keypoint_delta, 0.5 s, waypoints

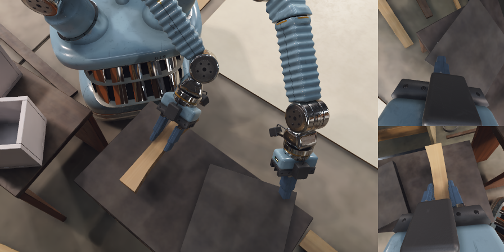R -69 832 349, -47 65 -60, -79 0 62, 37. L 247 875 226, -8 82 -57, -97 -19 -14, 0. Camera 1277, 0 90 43, 100 0 0

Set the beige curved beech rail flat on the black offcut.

R532491436576499493623499426 L500505499495499500504500501
